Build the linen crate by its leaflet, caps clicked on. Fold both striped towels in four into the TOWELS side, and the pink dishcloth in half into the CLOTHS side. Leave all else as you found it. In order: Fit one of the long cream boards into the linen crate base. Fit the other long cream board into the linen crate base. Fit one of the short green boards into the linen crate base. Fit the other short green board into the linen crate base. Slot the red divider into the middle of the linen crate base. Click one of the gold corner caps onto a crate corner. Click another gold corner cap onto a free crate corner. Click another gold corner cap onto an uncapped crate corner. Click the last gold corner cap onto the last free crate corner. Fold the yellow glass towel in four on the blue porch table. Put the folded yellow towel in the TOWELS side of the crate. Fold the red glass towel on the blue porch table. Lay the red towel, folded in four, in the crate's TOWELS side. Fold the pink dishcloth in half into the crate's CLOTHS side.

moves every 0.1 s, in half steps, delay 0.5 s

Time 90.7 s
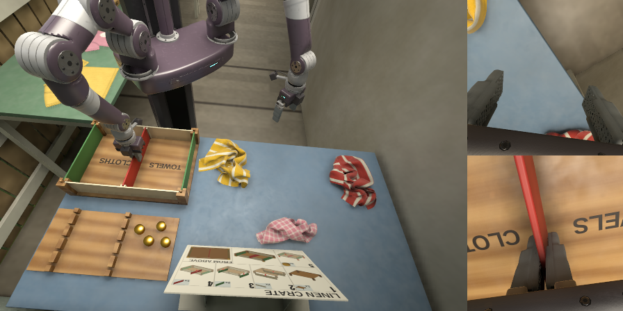C556 R409699371499600499600501495009e405574356 L560659409500600500574500567094e531546439

R500498503
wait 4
R500474503
R500448503
R498438501
R498444501
R500466500
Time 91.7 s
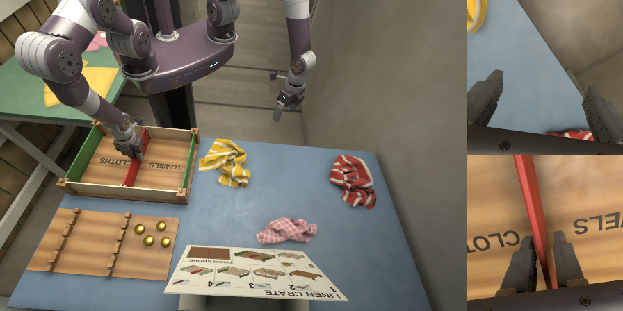C556 R409698371499600499600501495023e405574356 L560659409500600500574500567094e531546439

R500488500
hold
hold
hold
hold
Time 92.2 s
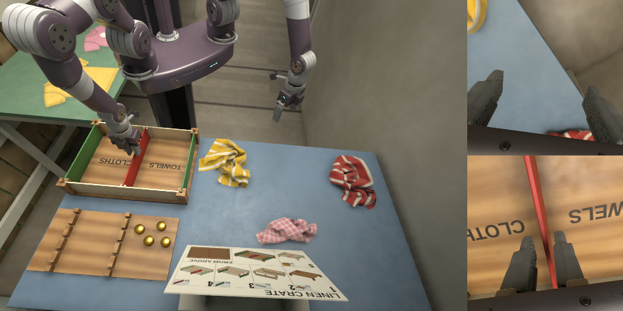C556 R409686372499600499600501495023e406560361 L560659409500600500574500567094e531546439

R502490485500500500530
R507482462
R512476441
R515474429
R516480430
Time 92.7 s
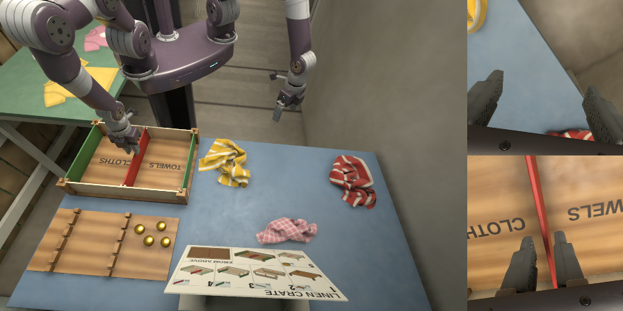C556 R409685371499600499600501495023e406560361 L560659409500600500574500567094e531546439

R516488430e520492477 Le498500501
R514492440
R510496454
R510498462
R508498466
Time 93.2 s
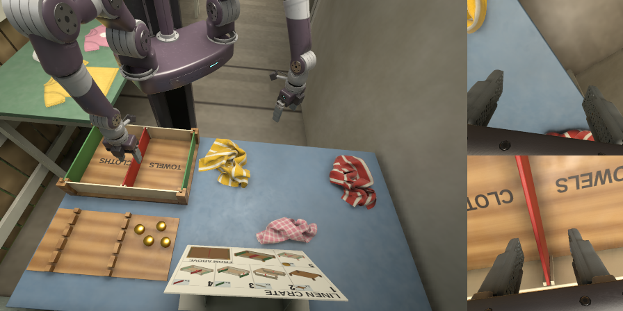C556 R413680355499600500600501495053e413554360 L560659409500600500574500567094e531546439

R508496464500498500500
R512498450
R517500432498500501500
R521500421
R521498421500500500500
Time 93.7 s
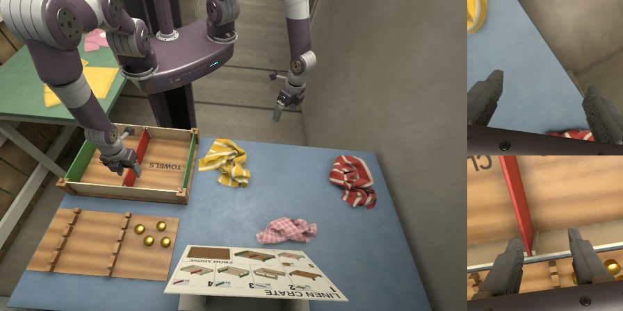C556 R416679342500600500600500495053e416554353 L560659409500600500574500567094e531546439

R522498419
R521498418
R519508422
R519522428
R513546451
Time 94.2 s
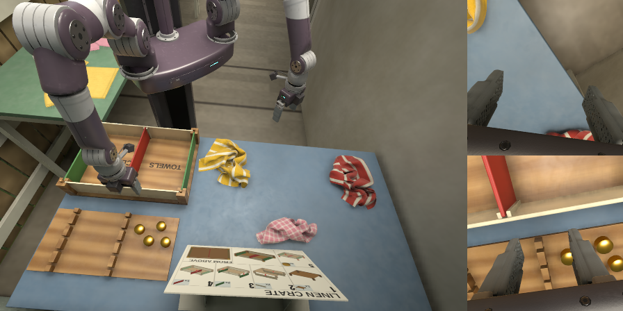C556 R421680323499600501600501495053e421558349 L560659409500600500574500567094e531546439

R506570476
R502564493
R500548503
R500524506
hold
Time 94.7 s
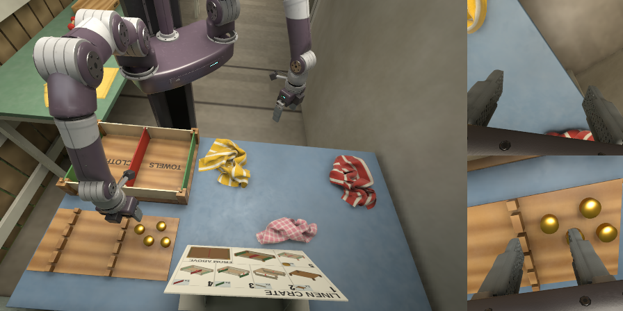C556 R426685302500600501600500495053e424572342 L560659409500600500574500567094e531546439

R500498503
hold
R500500503
R500506503
R501512502
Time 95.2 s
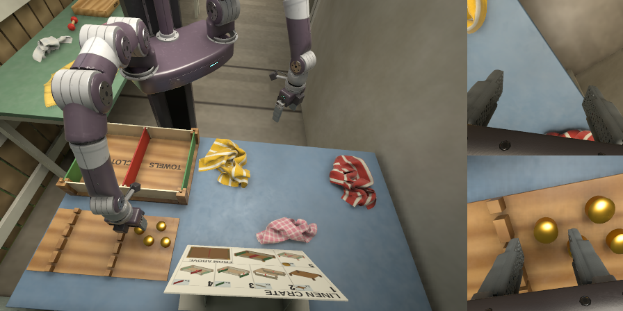C556 R427697301500600500600500495053e425582340 L560659409500600500574500567094e531546439

R501520502
R500528503
R498532501
R500532503
R501524502
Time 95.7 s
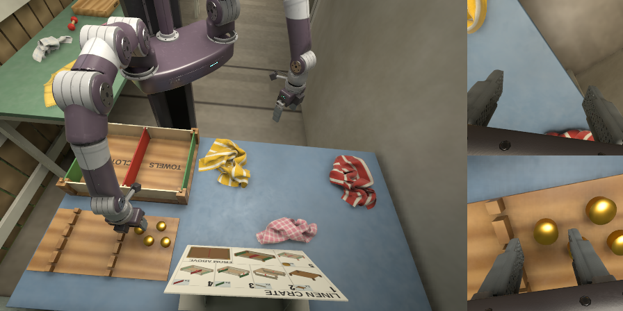C556 R427698301500600500600500495053e425583340 L560659409500600500574500567094e531546439

R501516502
R500508503
hold
hold
R500496503500500500460
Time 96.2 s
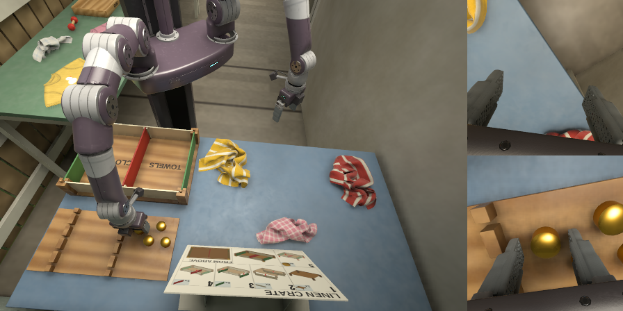C556 R427707301500600500600500495053e425592339 L560659409500600500574500567094e531546439

R500496503500500500460
R500498503500500500460
R500498503500500500490
R501498502500500500490
R501498502500500500490
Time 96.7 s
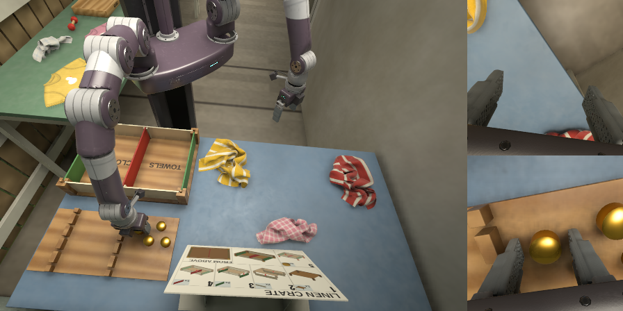C556 R427708301500600500600500495052e425593339 L560659409500600500574500567094e531546439

R500498503
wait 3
R500478503
R500456503
R495436504
R485424508
R469426514
R455436521
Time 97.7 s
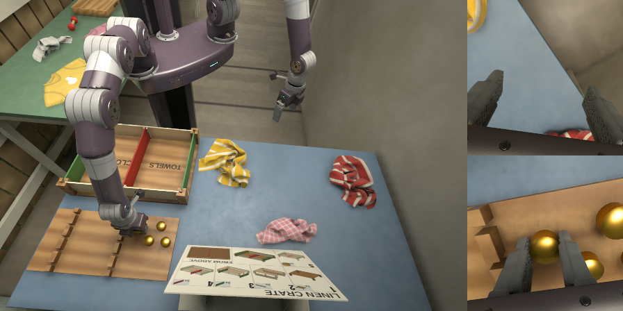C556 R427707301500600500600500495033e425591339 L560659409500600500574500567094e531546439

R445442525
R440446526
R437450529
R434454531
R431464534
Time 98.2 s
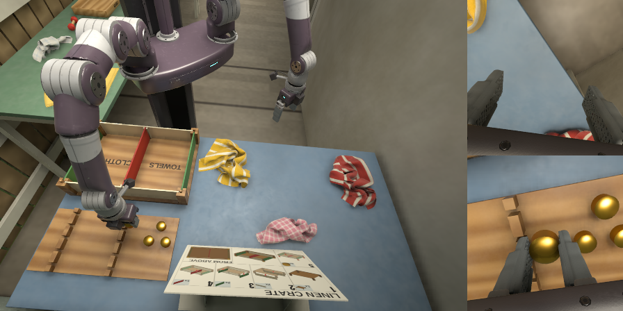C556 R420689304500600500600500495033e420574342 L560659409500600500574500567094e531546439

R428474536500500500500
R428484536
R427492538
R427496541
R427494541
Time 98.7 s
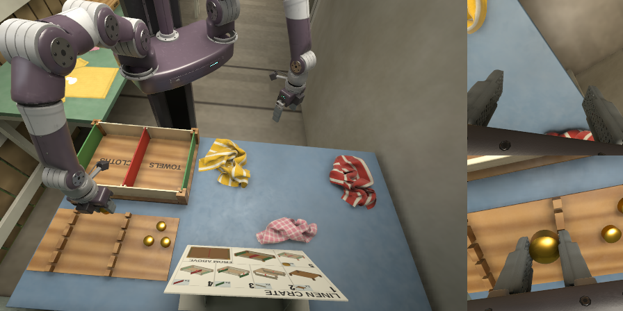C556 R403677311500600500600500495033e409561348 L560659409500600500574500567094e531546439

R427492541
R427494541
R428494539
R425494539
R425494539
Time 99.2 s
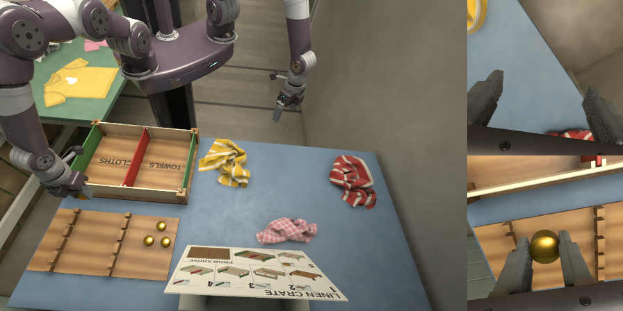C556 R383674321500600500600499496033e395557354 L560659409500600500574500567094e531546439

R430496538
R444496533
R462496523
R481496512
hold
